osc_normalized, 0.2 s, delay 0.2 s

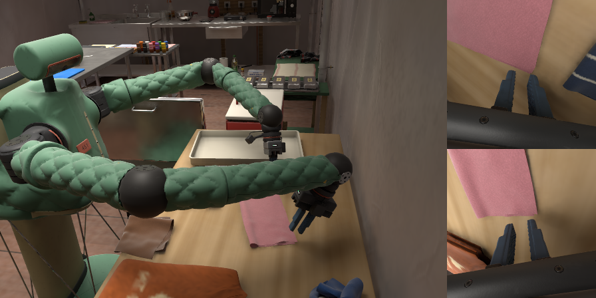R 905 -324 58, -45 -10 -89, 87 16 -46, 19. L 847 -34 60, 7 -42 -90, -15 89 -43, 19. Base. Camera 800 -1164 746, -10 88 -46, 99 9 -4

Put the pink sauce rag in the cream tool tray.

[0.012, -0.012, 0.040, 0.019, -0.027, 0.000, 0.65, 0.000, 0.009, 0.038, 0.033, 0.003, -0.002, 0.66, 0.000, 0.000, 0.000]
